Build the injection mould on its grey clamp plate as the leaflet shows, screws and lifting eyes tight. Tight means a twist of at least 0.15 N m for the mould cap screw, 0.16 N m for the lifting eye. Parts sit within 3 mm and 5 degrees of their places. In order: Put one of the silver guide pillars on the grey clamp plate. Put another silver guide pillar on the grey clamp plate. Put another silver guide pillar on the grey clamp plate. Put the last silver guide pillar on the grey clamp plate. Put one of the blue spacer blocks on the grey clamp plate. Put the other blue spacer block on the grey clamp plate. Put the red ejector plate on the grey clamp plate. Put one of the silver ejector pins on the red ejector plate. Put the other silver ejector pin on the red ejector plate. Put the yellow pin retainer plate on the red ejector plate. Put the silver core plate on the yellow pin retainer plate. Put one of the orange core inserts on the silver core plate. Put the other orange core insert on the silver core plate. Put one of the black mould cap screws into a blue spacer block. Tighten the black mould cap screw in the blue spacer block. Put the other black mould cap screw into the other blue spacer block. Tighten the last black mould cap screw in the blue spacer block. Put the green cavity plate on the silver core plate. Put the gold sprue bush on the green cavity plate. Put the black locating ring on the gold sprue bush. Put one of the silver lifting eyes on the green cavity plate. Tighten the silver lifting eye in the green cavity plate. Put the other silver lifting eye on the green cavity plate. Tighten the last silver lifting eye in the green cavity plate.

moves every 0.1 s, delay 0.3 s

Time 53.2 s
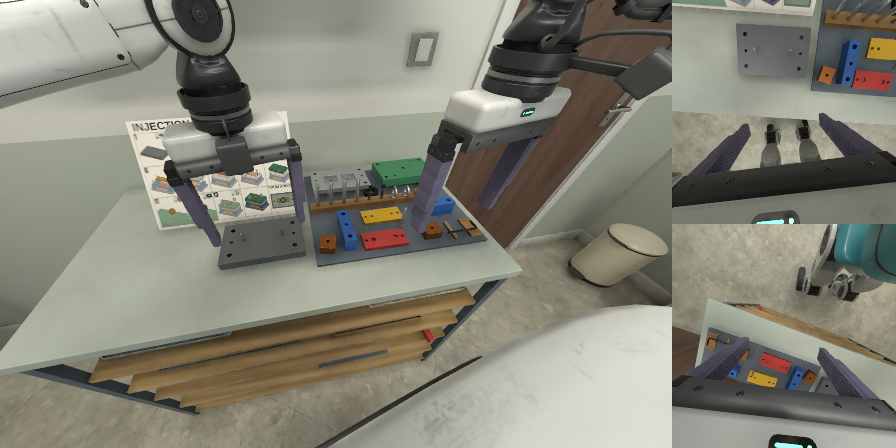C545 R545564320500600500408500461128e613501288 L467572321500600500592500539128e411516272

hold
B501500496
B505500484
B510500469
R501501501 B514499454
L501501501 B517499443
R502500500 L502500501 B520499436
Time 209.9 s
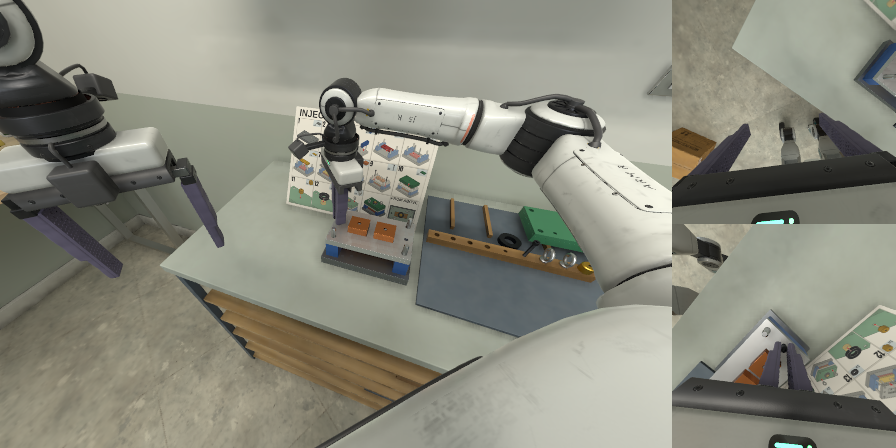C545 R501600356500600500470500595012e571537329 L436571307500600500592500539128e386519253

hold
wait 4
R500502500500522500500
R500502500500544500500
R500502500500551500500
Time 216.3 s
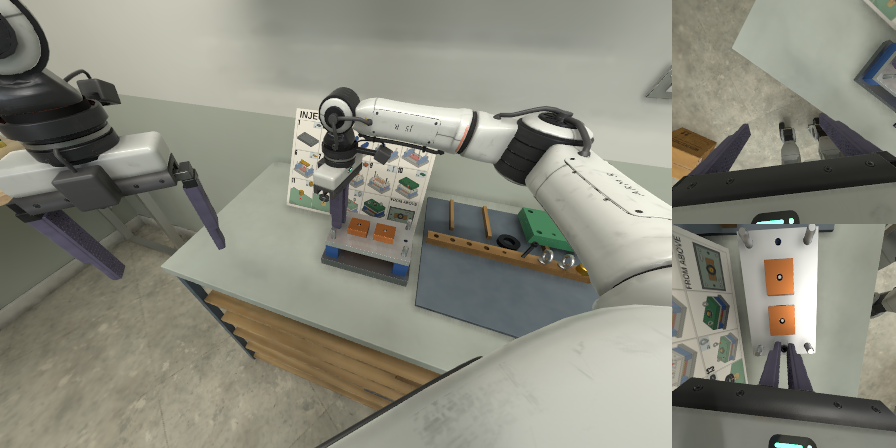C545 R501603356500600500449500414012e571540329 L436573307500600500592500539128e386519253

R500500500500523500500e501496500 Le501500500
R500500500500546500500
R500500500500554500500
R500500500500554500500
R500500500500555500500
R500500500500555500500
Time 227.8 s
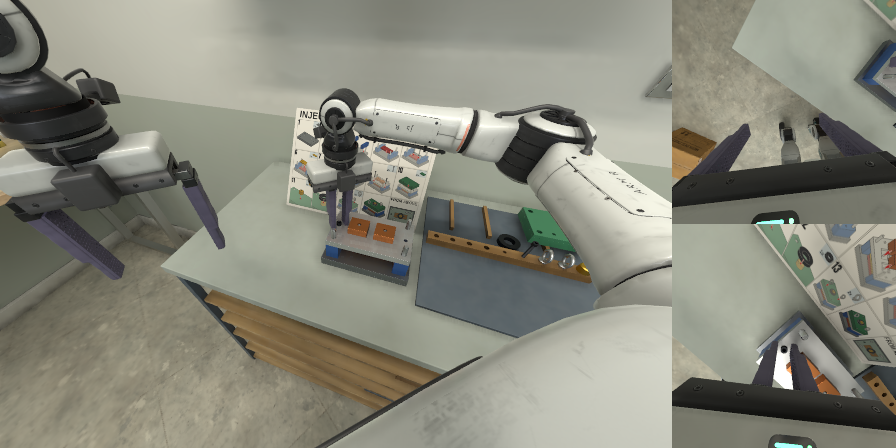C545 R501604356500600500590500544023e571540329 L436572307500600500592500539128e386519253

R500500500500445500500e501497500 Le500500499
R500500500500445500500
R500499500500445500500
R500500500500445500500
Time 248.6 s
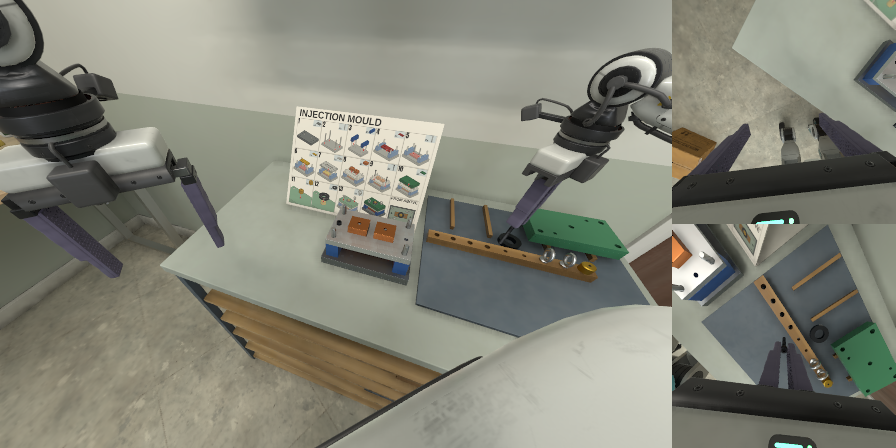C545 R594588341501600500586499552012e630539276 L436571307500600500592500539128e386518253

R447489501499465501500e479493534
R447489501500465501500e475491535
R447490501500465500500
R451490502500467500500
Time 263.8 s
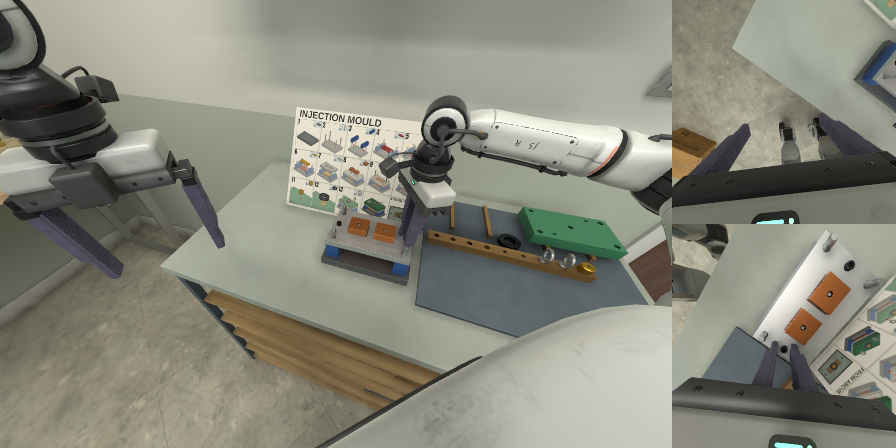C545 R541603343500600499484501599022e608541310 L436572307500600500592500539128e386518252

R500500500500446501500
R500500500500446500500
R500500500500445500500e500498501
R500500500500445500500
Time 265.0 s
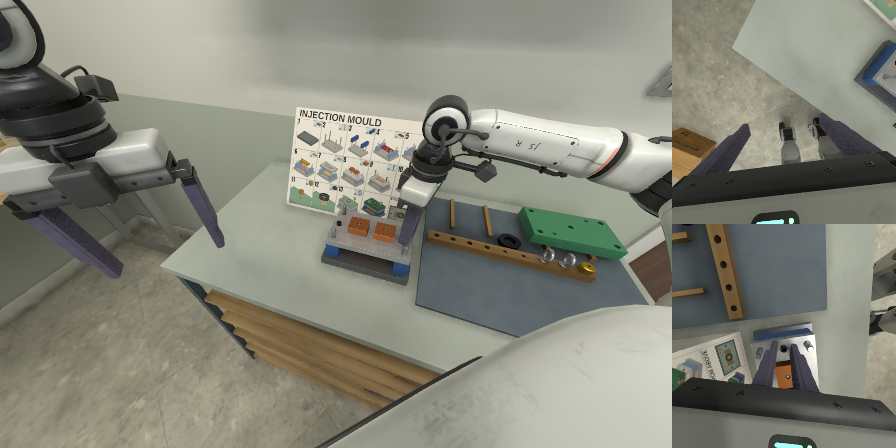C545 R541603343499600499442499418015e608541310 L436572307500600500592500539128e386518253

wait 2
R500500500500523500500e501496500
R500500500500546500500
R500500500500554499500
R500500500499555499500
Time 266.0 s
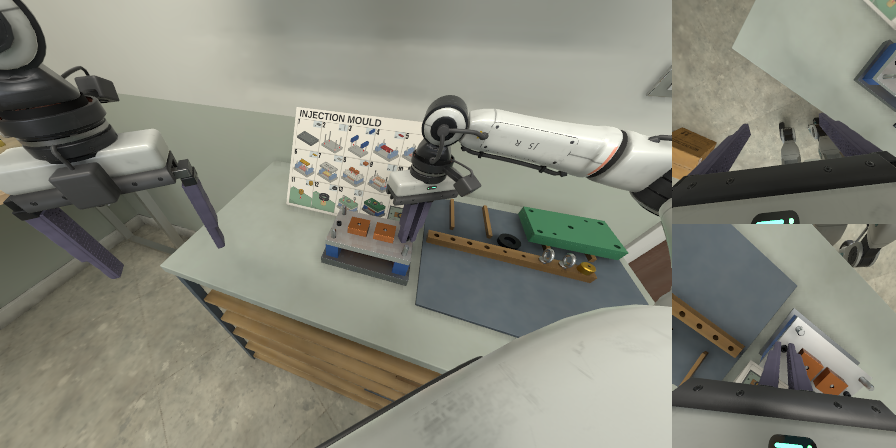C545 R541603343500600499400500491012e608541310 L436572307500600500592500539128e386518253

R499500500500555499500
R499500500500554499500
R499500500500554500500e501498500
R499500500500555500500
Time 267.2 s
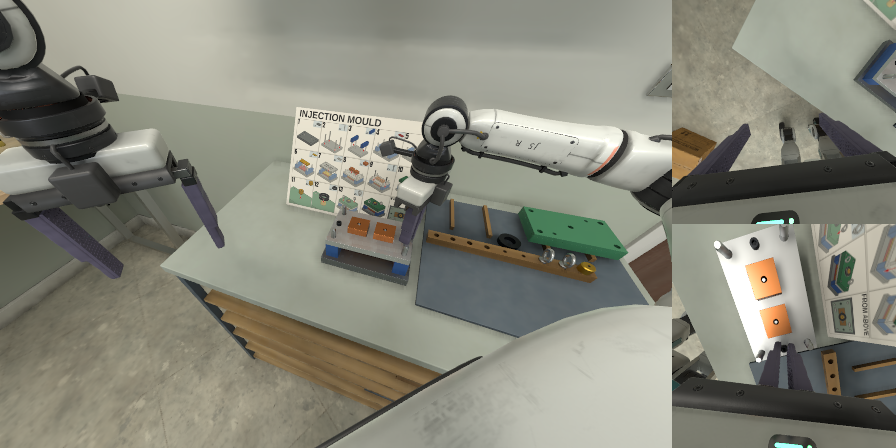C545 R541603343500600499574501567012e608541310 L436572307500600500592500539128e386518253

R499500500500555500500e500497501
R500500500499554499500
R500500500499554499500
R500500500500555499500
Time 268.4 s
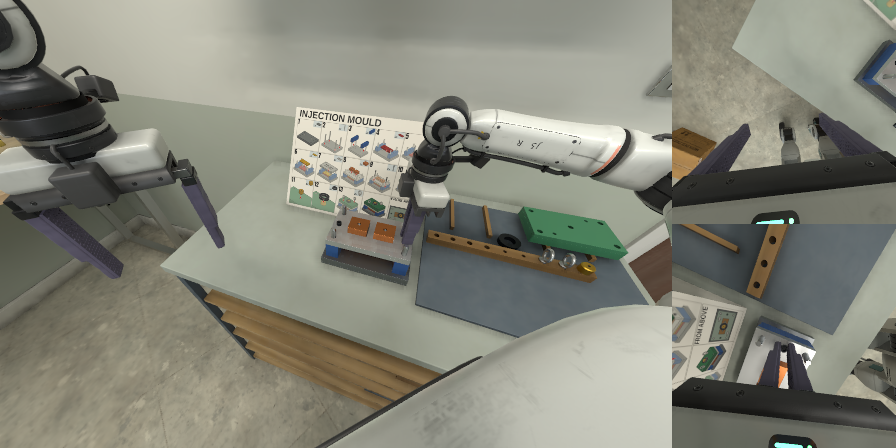C545 R541603343499600499487499401012e608540310 L436572307500600500592500539128e386518253

hold
R500501500500496500500
R500501500500476501500
R500500500500456501500
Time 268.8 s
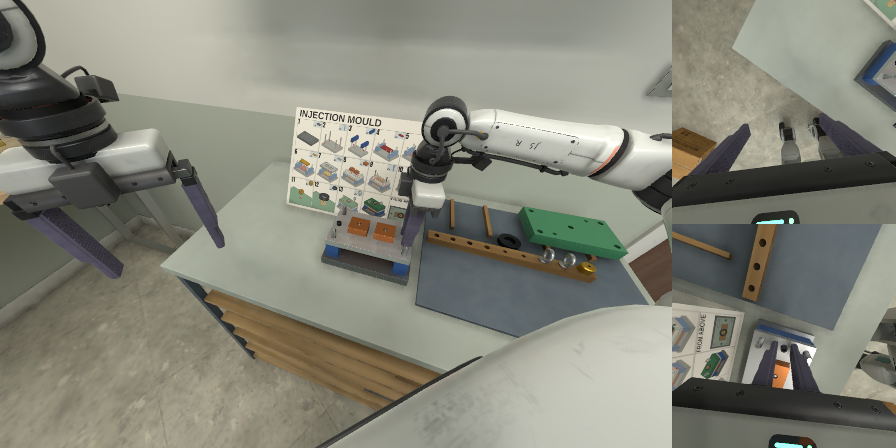C545 R541603343500600500483500402023e608540310 L436572307500600500592500539128e386518253

R500500500500447500500
R500500500500446500500
R500499500500445500500e500498501
R500500500500445501500
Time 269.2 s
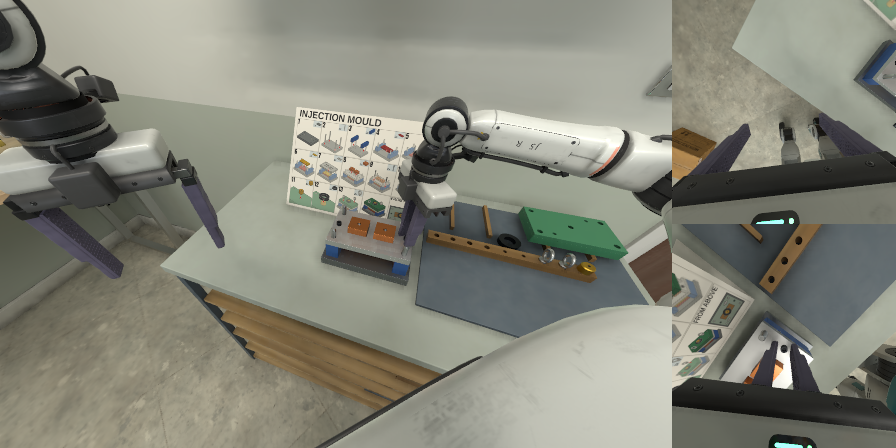C545 R541603343499600499527499404023e608541310 L436572307500600500592500539128e386518253

R500500500500445501500
R500500500501446501500
R500500500501446501500
R500500500500445500500e500498501
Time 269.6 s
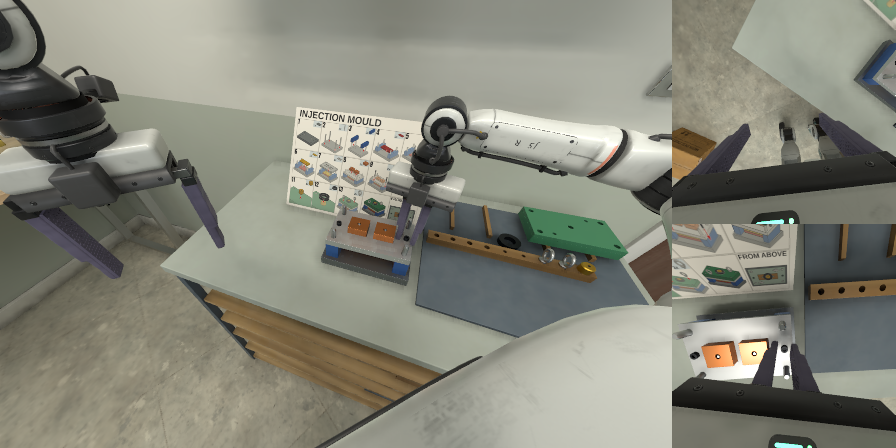C545 R541603343500600499590500456023e608540310 L436572307500600500592500539128e386518253

R500500500500445500500
R500500500500445501500
R500500500500445501500
R500500500501446500500
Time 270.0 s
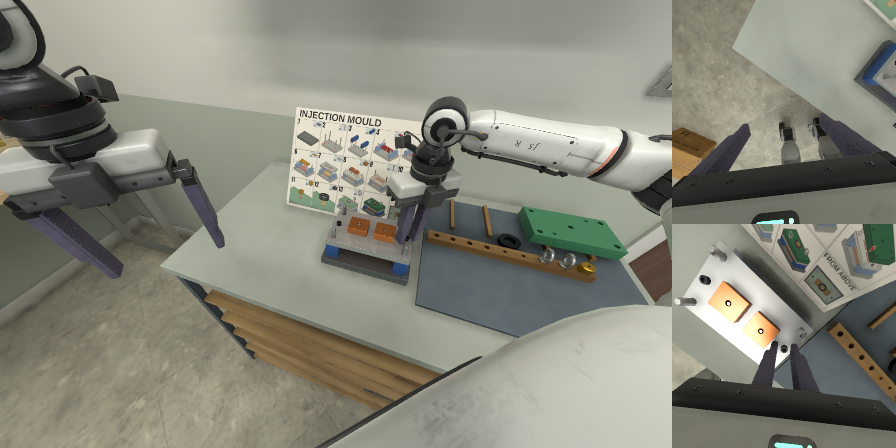C545 R541603343500600499593500537023e608541310 L436572307500600500592500539128e386518253

R500500500501446500500
R500500500500445500500e501498500
R500500500500445501500
R500500500500446501500
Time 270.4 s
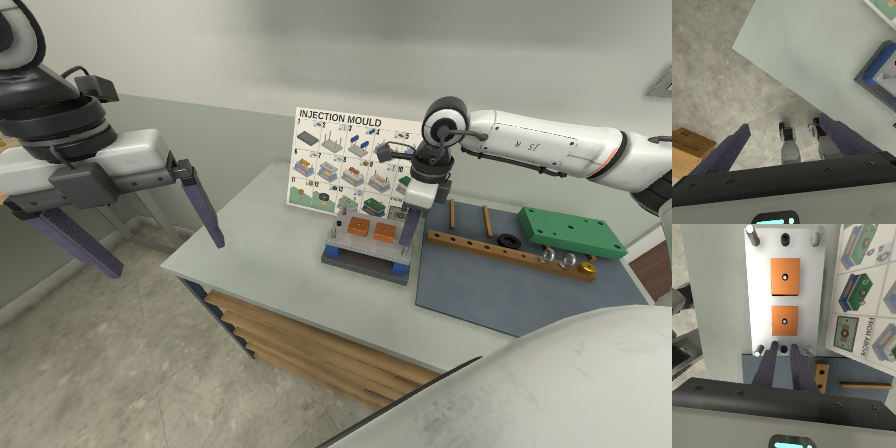C545 R541603343500600500535500593023e608541310 L436572307500600500592500539128e386518253

R500500500500446500500
R500500500500445500500
R500500500500445500500e500497501
R500500500500445500500
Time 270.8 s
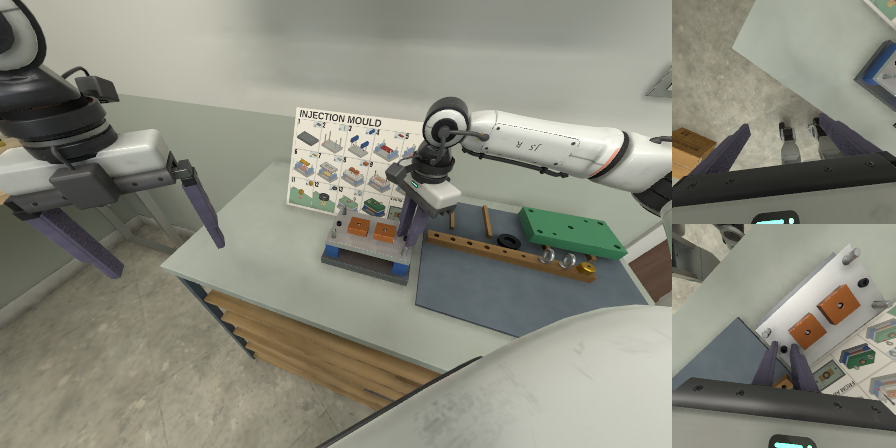C545 R541603343499600500455500589023e608541310 L436572307500600500592500539128e386518253

R500500500500445500500
R500500500500446501500
R500500501500446501500
R500500500500445500500
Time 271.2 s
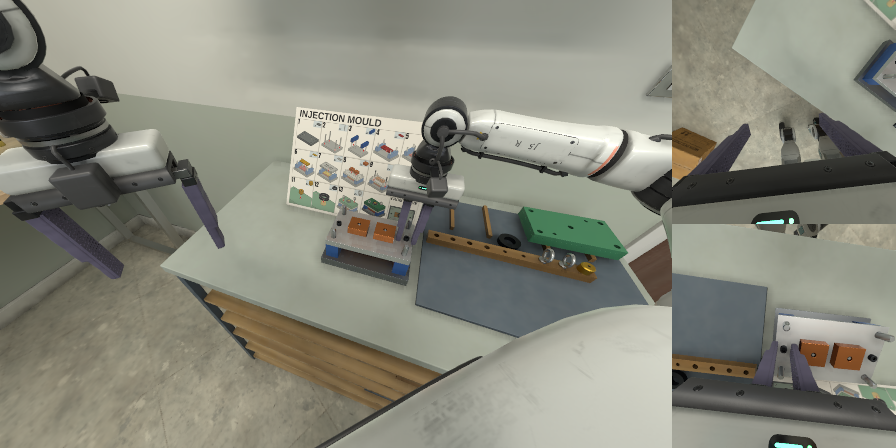C545 R540603343500600499403500526023e608541310 L436572307500600500592500539128e386518253

R500500500501445500500
R500500500501449501477e500498500
R500500500500469500500
R500500500500489500500
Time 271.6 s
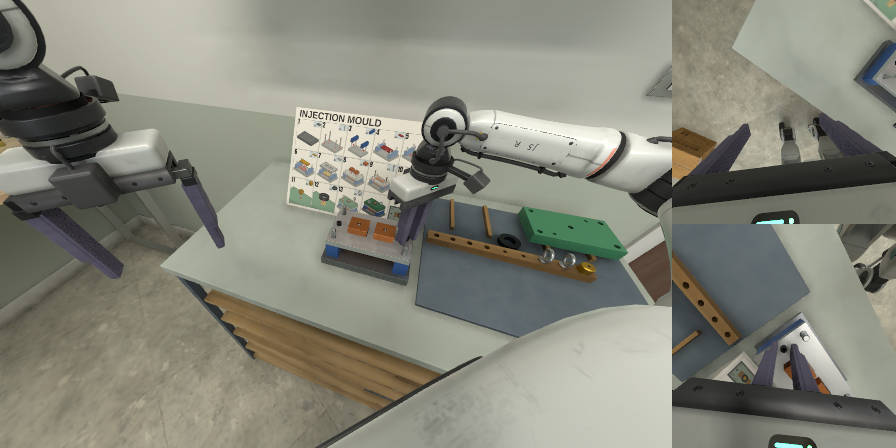C545 R540603343500600499416499446023e608541310 L436572307500600500592500539128e386518253

hold
hold
hold
hold
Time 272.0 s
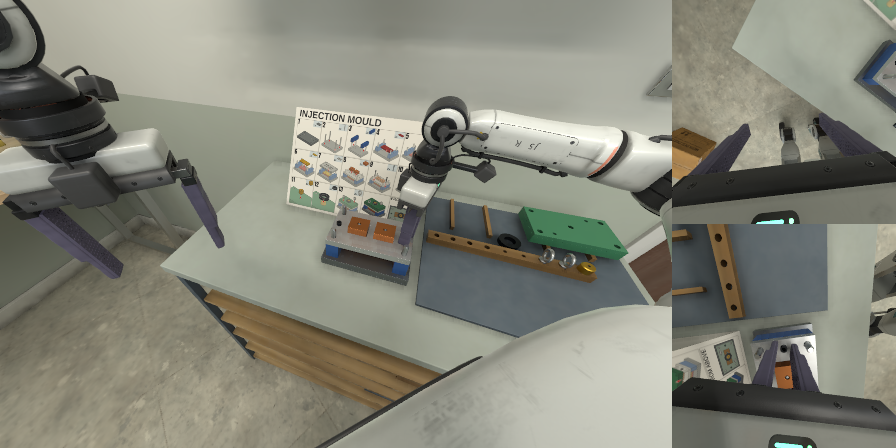C545 R541603343499600499443499418014e608541310 L436572307500600500592500539128e386518252

hold
R500500500500523500500
R500500500500547500500
R500500500499554499500
R500500499499554499500
R500500499500555500500e500497500
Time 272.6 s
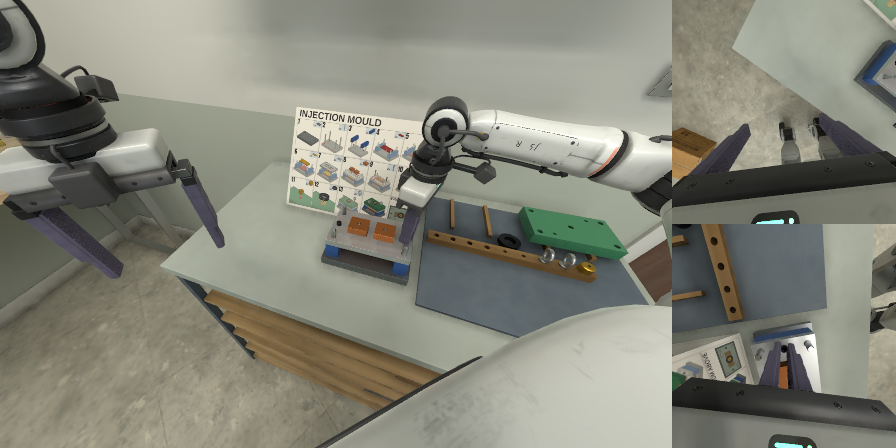C545 R541603343499600500432499427011e608541310 L436572307500600500592500539128e386518252

R500500499500555500500
R500500499500554500500
R499500499499554500500
R499500499499555500500
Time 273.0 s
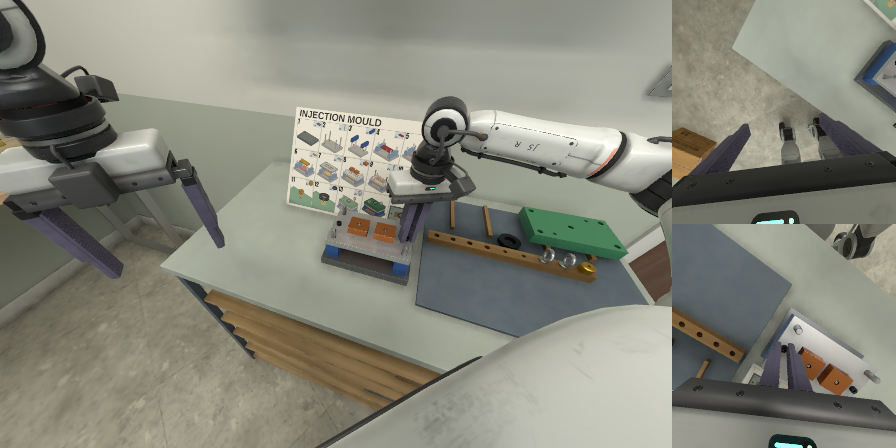C545 R541603343500600500400500501011e608541310 L436572307500600500592500539128e386518252

R499500499500555500500
R499500500500555500500e500496501
R499500500499555500500
R499500500499554500500
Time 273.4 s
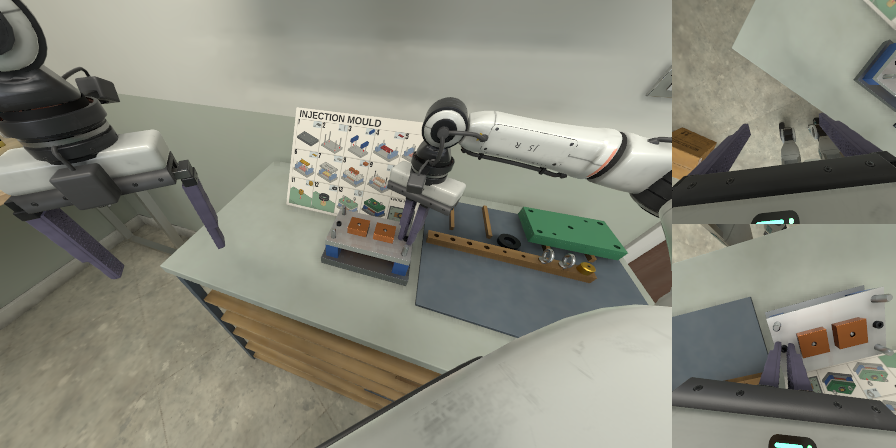C545 R541604343500600500434500575011e608541310 L436572307500600500592500539128e386518252

R499500500500554500500
R499500500500555500500
R499500500500555500500
R499500500500555500500
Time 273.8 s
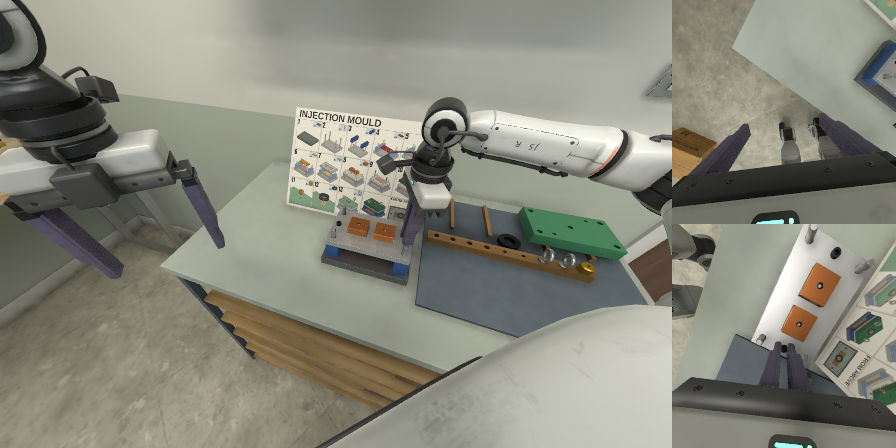C545 R541604343500600499511501599011e608541310 L436572307500600500592500539128e386518253

R499500500500555500500e500497501
R499500501500554500500
R499500501500554500500
R499500501500555499500
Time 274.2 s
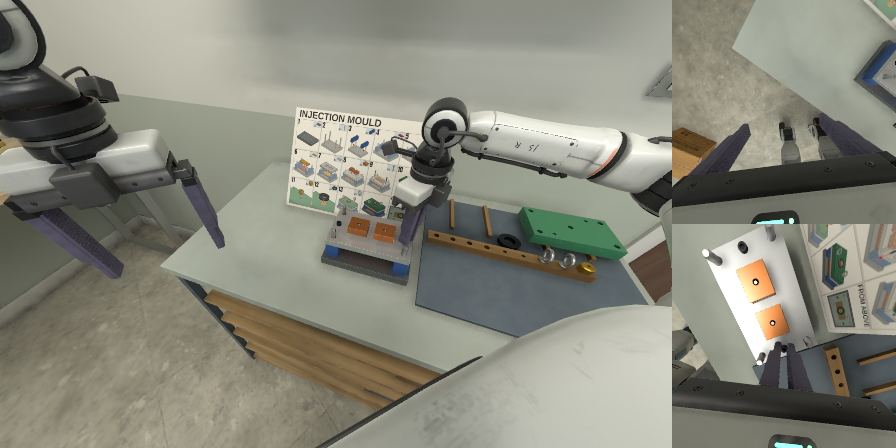C545 R541604343500600499581501559011e608541310 L436572307500600500592500539128e386518253

R500500501500555499500
R500500501500555500500
R500500501500555500500
R500500500500555500500e500496501
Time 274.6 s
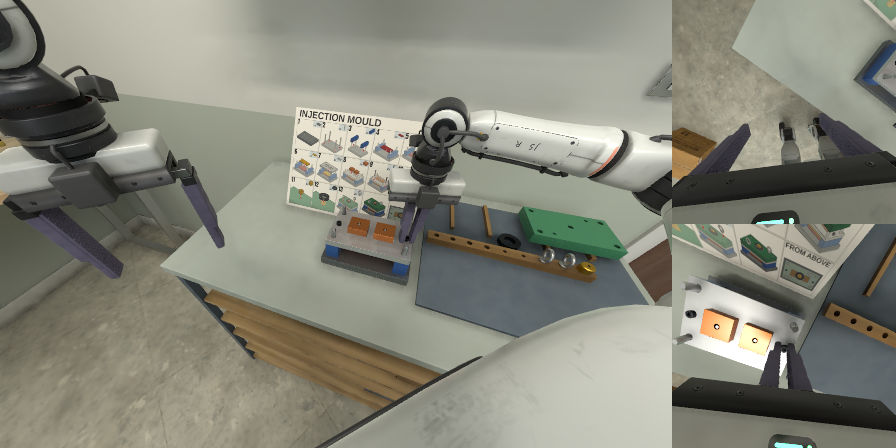C545 R540603343500600499598500480011e608541310 L436572307500600500592500539128e386518253

R500500500500555499500
R500500500500554499500
R500500500499550500511
R500500500499532500500
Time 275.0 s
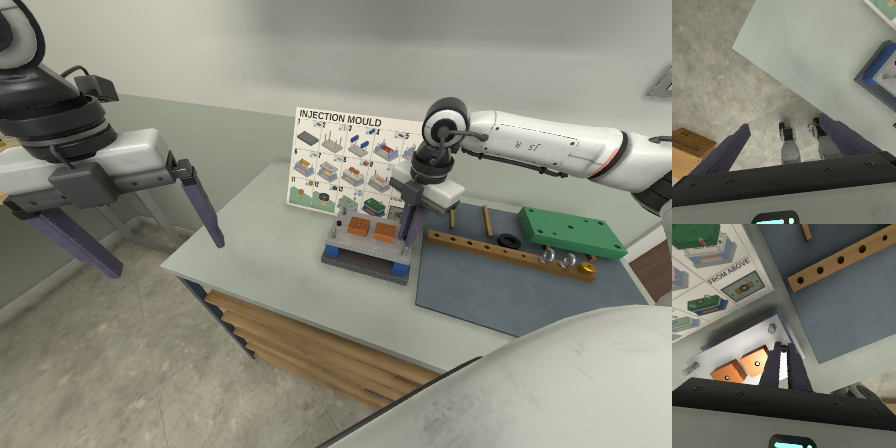C545 R540604343499600499550500414011e608540310 L436572307500600500592500539128e386518253

hold
hold
R500500500500496500500
R500500500500477500500
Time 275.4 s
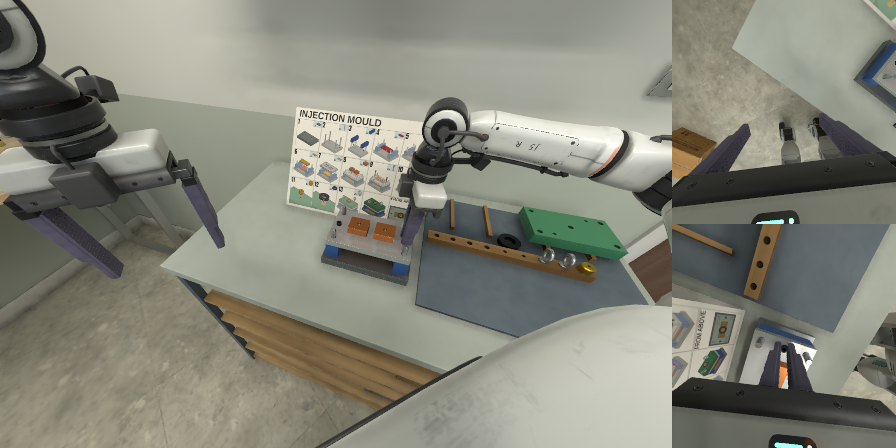C545 R540604343499600499484499401011e608541310 L436572307500600500592500539128e386518253

R500500500500456500500
R500500500500447501500
R500500500501445501500e502498499
R500500500501445500500
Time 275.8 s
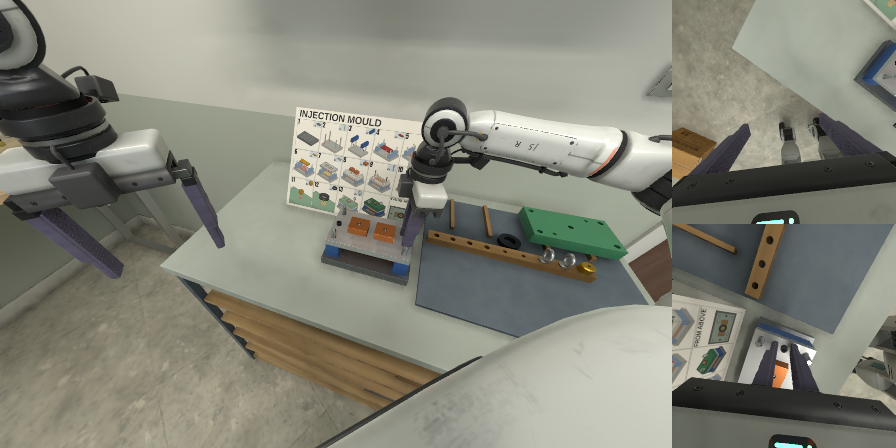C545 R540604343499600499490499401022e608541310 L436572307500600500592500539128e386518253

R500500500500446500500
R500500500500446500500
R500500500500445501500
R500500500500445501500
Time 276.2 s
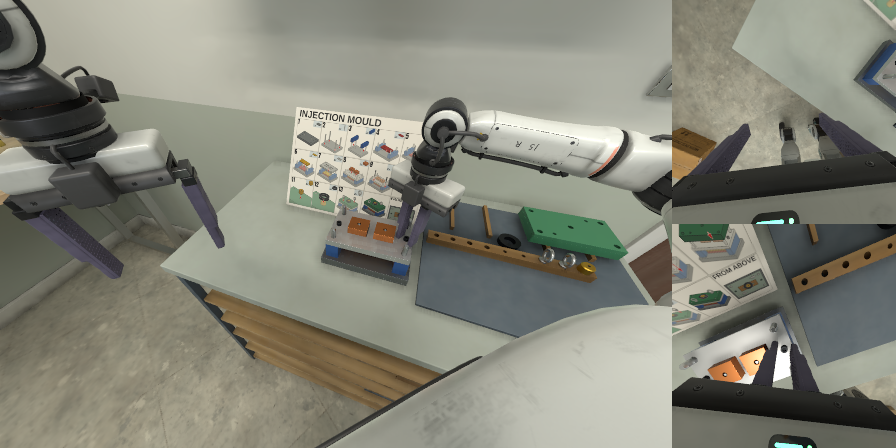C545 R540603343500600499572500430022e608541310 L436572307500600500592500539128e386518253

R500500500500445501500e501497500
R500500500500445500500
R500500500501446500500
R500500500500446501500
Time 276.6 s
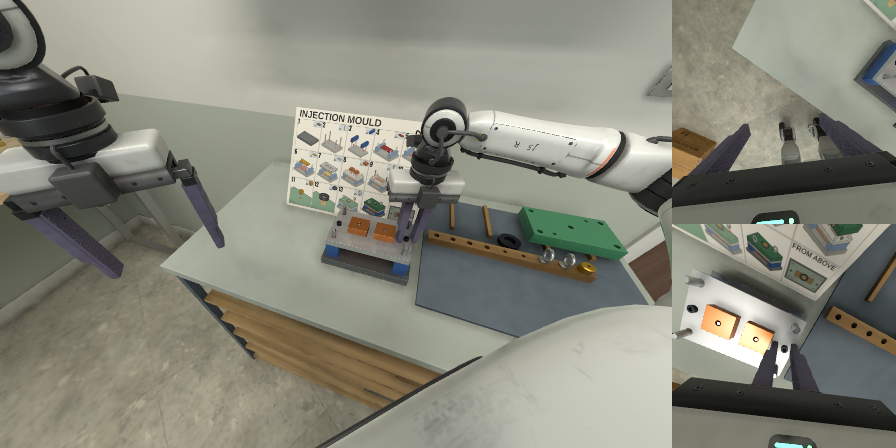C545 R540604343500600499600500506022e608541310 L436572307500600500592500539128e386518253

R500500500500445501500
R500500500500445501500
R500500500500445500500e501499500
R500500500500446500500
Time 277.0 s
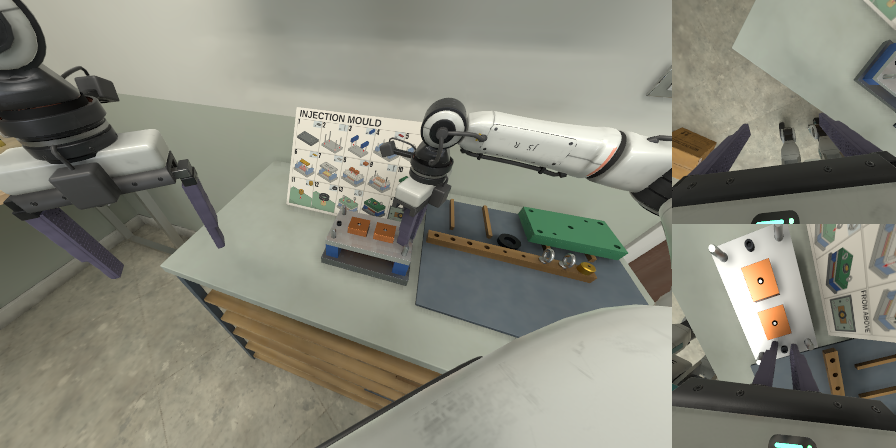C545 R540604343500600499563501578022e608541310 L436572307500600500592500539128e386518253

R500500500500446501500
R500500500500445501500
R500500500501445500500e501498500
R500500500501445500500
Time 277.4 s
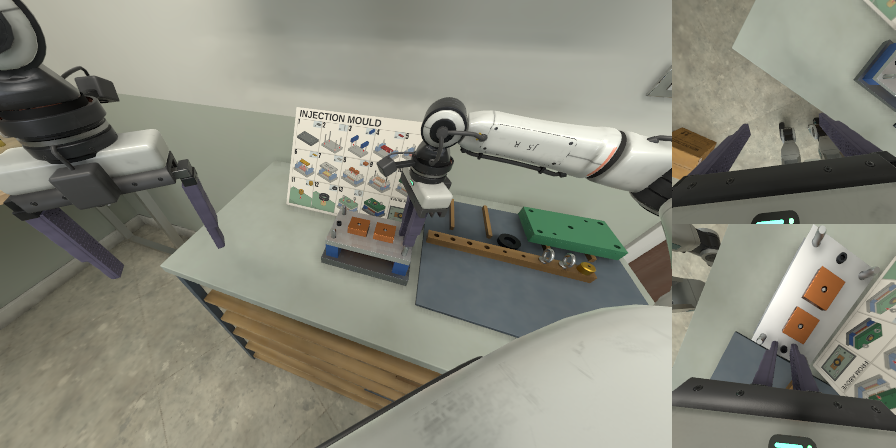C545 R540604343500600499484501599022e608541310 L436572307500600500592500539128e386518253

R500500500500446500500
R500500500500446500500
R500500500500445500500
R500500500500445500500
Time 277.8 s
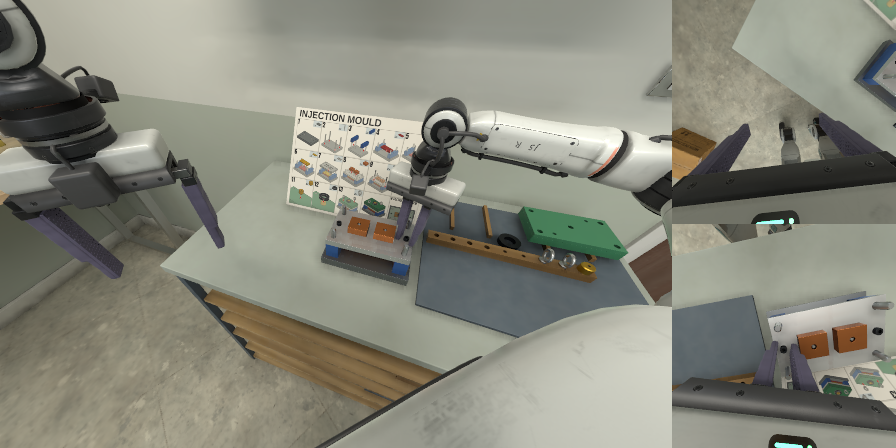C545 R540604343500600500422500563022e608541310 L436572307500600500592500539128e386518253

R500500500500445501500e501496500
R500500500500445501500
R501500500500449500477
R500500500500469500500
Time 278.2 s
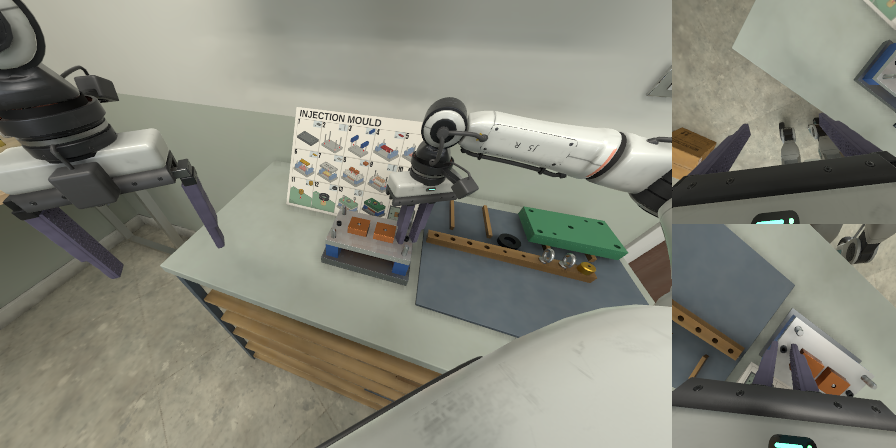C545 R540603343500600499403500474022e608542310 L436572307500600500592500539128e386518253

R500500500500490500500
R500500500
hold
R500500500500500500500
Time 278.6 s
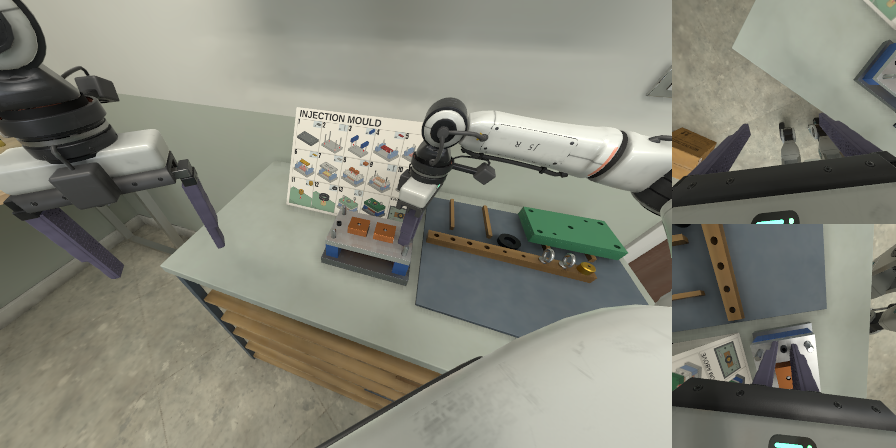C545 R541604343499600499440499420022e608541310 L436572307500600500592500539128e386518253

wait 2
R500500500500523500500
R500500500500546500500
R500500500500554499500
R500500500500554499500
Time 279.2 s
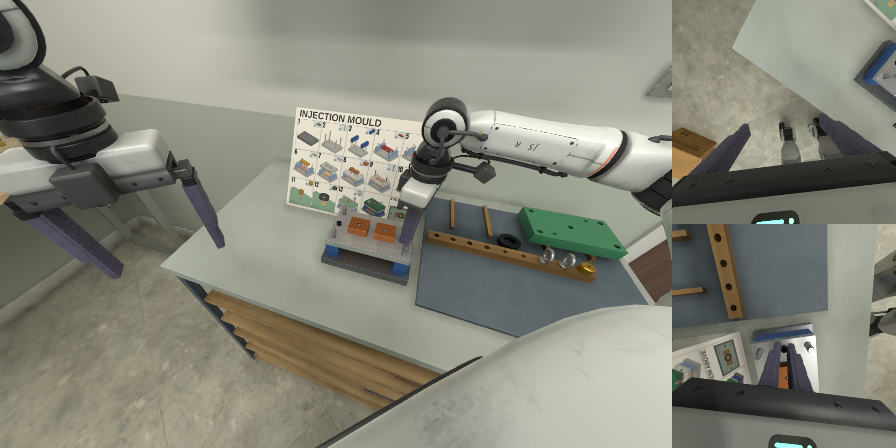C545 R541604343499600499442499418012e608541310 L436572307500600500592500539128e386518253

R500500500500555499500
R500500500500555500500e501497500
R500500500500555500500
R499500500500555500500
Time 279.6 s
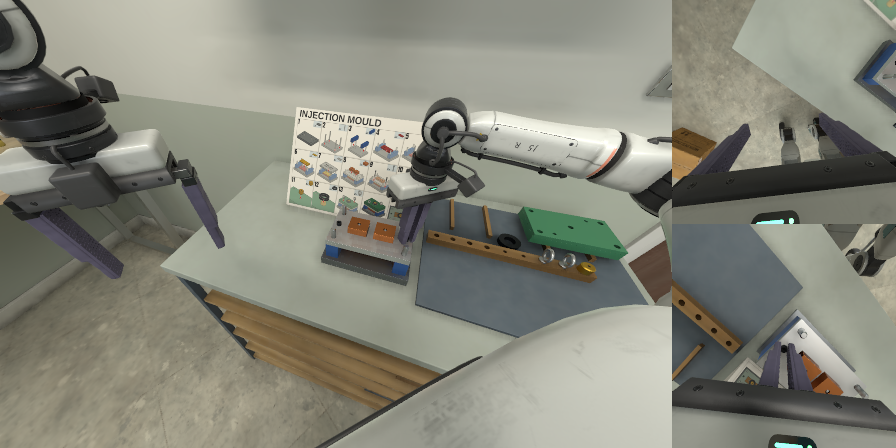C545 R541604343500600499402500480012e608541310 L436572307500600500592500539128e386518253

R499500500499554500500
R499500500499554500500
R499500500500555499500
R499500500500555499500e500497501
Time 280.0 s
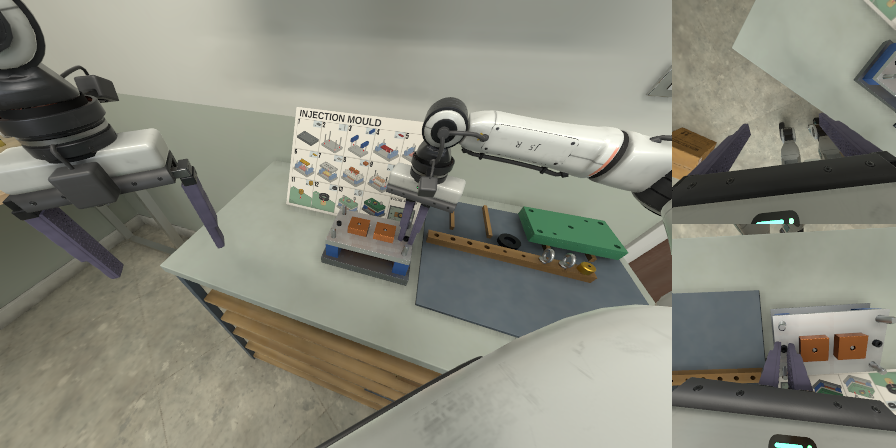C545 R541604343500600500414500551012e608541310 L436572307500600500592500539128e386518253

R499500500500554500500
R499500500500554500500
R499500500500555500500
R499499500500555500500
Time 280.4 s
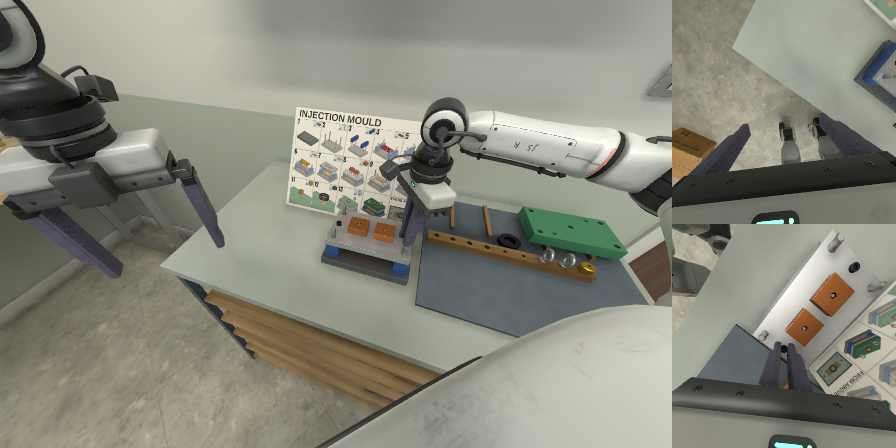C545 R541604343500600499480501598012e608541310 L436572307500600500592500539128e386518253

R499499500500555500500
R499499500500555500500e501497500
R499499500500554500500
R499499500500554499500
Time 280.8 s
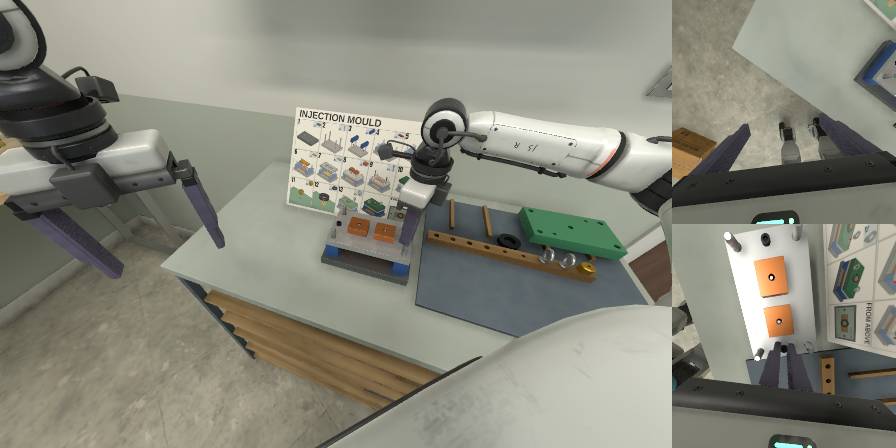C545 R541604343500600499559501581012e608541310 L436572307500600500592500539128e386518253

R499499500500555499500
R500499500500555500500
R500499500500555500500
R500500500500555500500e499498501
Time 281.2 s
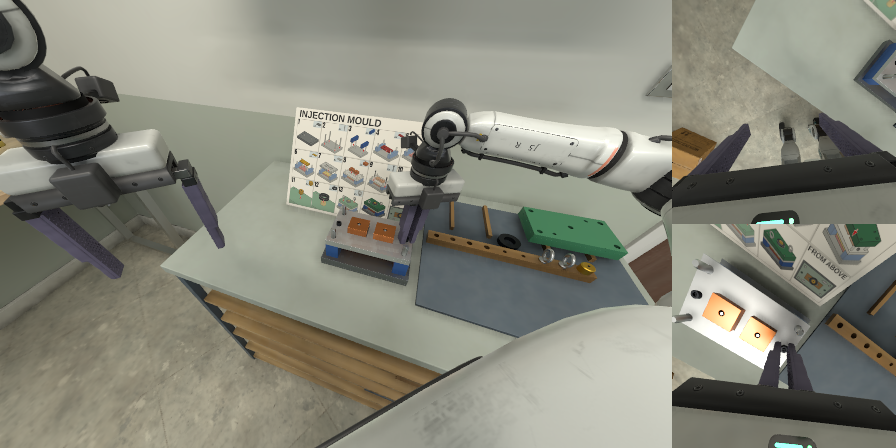C545 R541604343500600499600500501012e608541310 L436572307500600500592500539128e386518253

R500500500500555499500
R500500500499556500500
R500500500499556500500
R500500500500552499510
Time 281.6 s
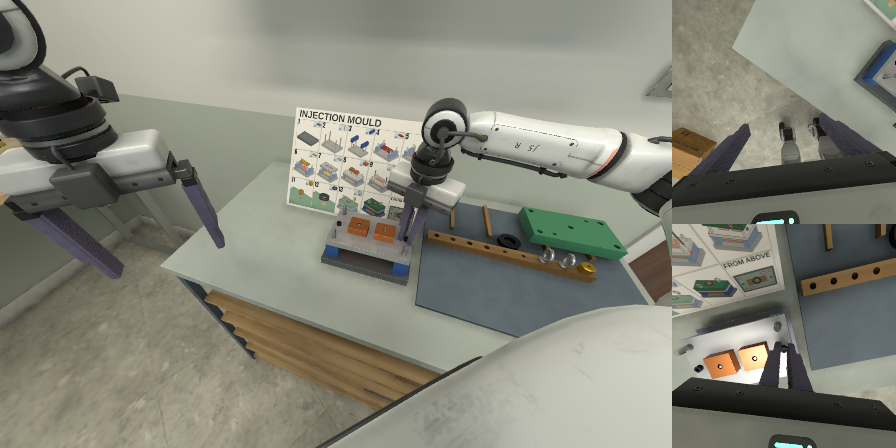C545 R541604343500600499568500427012e608541310 L436572307500600500592500539128e386518253

R500500500500532499500
R500500500500511500500
hold
hold
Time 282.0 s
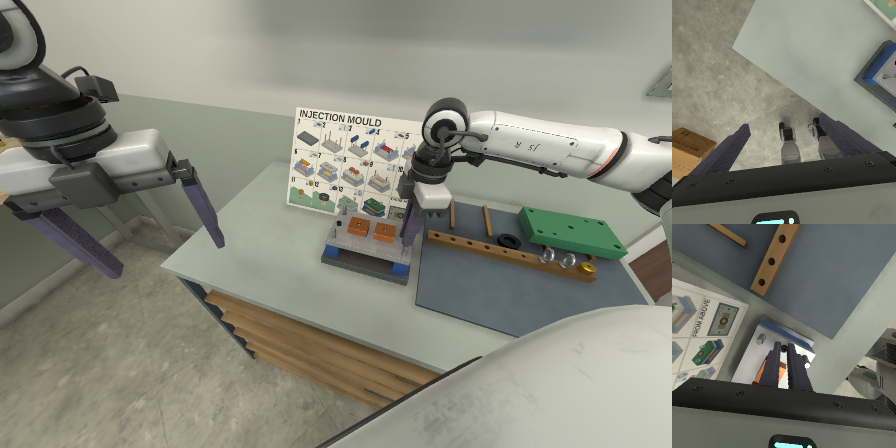C545 R540604343500600499493499400012e608541310 L436572307500600500592500539128e386518252

hold
hold
hold
R500500500500498500500
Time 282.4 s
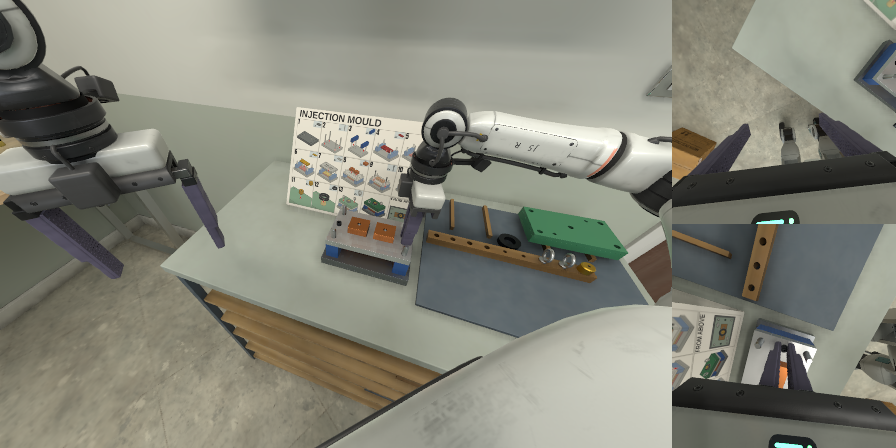C545 R540604343499600499483499401011e608541310 L436572307500600500592500539128e386518253

R500500500500490500500
R500500500500484500477e501497500
R500500500500488500500
hold
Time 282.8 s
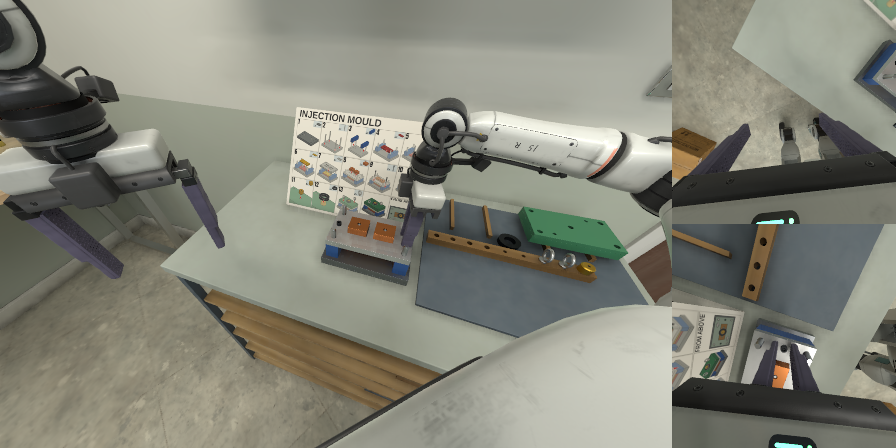C545 R541604343500600499484499401023e608541310 L436572307500600500592500539128e386518253

hold
hold
hold
hold
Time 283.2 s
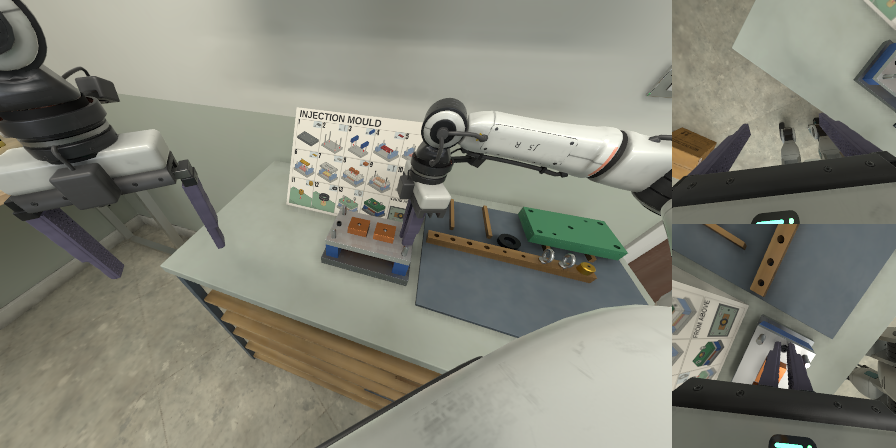C545 R541604343500600499500499400012e608541310 L436572307500600500592500539128e386518253

R500500500500504500500
R500500500500507500500
R500500500500506500500
hold
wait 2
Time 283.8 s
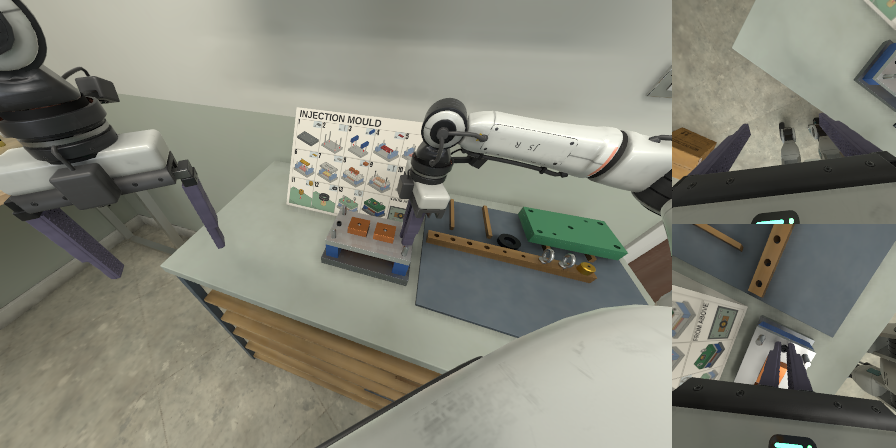C545 R540604343500600499495499400011e608541310 L436572307500600500592500539128e386518253

hold
hold
hold
R500500500500500500513
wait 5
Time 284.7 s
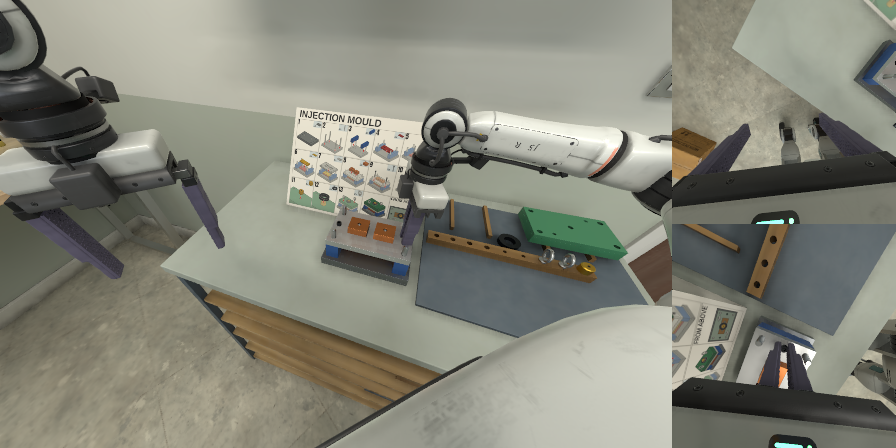C545 R540604343500600499493499400019e608541310 L436572307500600500592500539128e386518253

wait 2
R500493500
R501486500
R506478501
R515475502500501500540
R528480505500502500540
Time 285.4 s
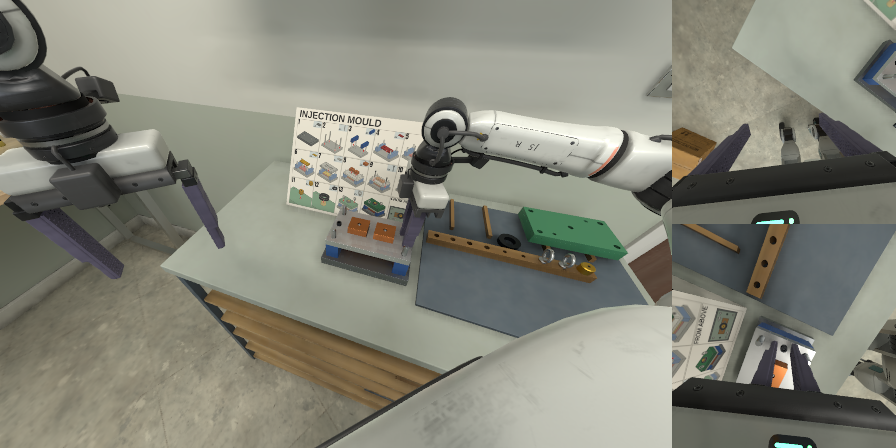C545 R541603343500600499493499400024e608540310 L436572307500600500592500539128e386518252

R540489506499503500540
R549495507499503500540
R552497508500503500540
R553498509501503499540
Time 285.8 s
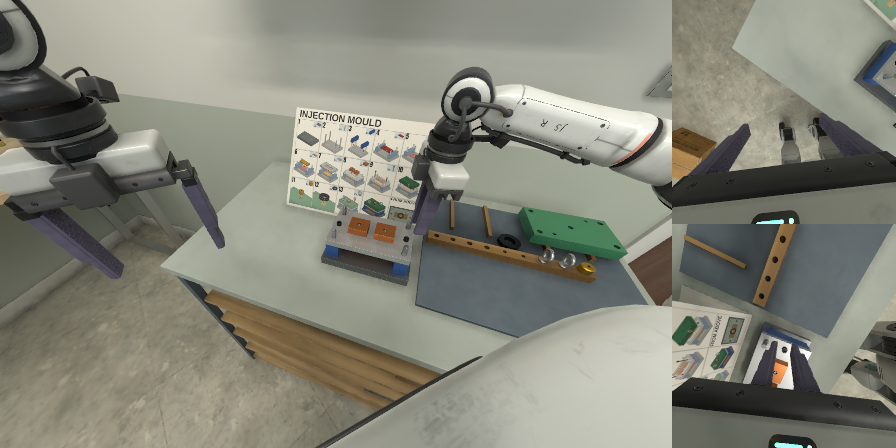C545 R547593344499600500492500400024e612538306 L436572307500600500592500539128e386518253

R553499509500503499540
R553499508500504499528
R553499508500504499500
R553499508500503499500
